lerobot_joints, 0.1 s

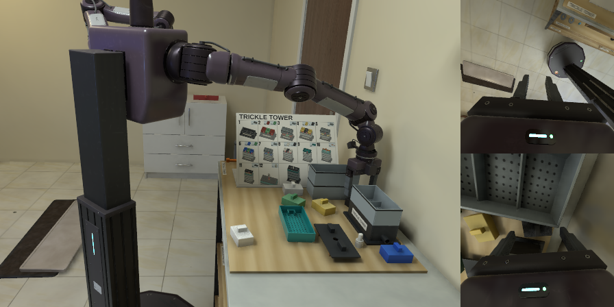R joints 82 46 -125 28 -62 32 23, 519 -594 72, 0 0 -100, 86 -51 0, 94. L joints 148 57 -131 126 -82 28 117, 384 258 335, 1 0 -100, -55 -83 -1, 34. Torso joints 853. Base. Camera -642 -909 584, 74 58 -34, 63 -78 5
{"right_j1.pos": 81.6, "right_j2.pos": 46.5, "right_j3.pos": -125.1, "right_j4.pos": 28.5, "right_j5.pos": -61.7, "right_j6.pos": 31.6, "right_j7.pos": 22.6, "right_grip.pos": 85, "left_j1.pos": 147.8, "left_j2.pos": 57.1, "left_j3.pos": -130.9, "left_j4.pos": 126.3, "left_j5.pos": -81.9, "left_j6.pos": 28.3, "left_j7.pos": 116.9, "left_grip.pos": 31, "t1.pos": 853.4, "forward.pos": 0.0, "left.pos": 0.0, "turn_left.pos": 0.0}

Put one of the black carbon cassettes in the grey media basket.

{"right_j1.pos": 78.6, "right_j2.pos": 44.9, "right_j3.pos": -124.2, "right_j4.pos": 25.4, "right_j5.pos": -60.4, "right_j6.pos": 32.5, "right_j7.pos": 22.4, "right_grip.pos": 49, "left_j1.pos": 148.0, "left_j2.pos": 57.1, "left_j3.pos": -130.8, "left_j4.pos": 126.4, "left_j5.pos": -82.1, "left_j6.pos": 28.6, "left_j7.pos": 116.8, "left_grip.pos": 31, "t1.pos": 852.1, "forward.pos": 0.0, "left.pos": 0.0, "turn_left.pos": 0.0}
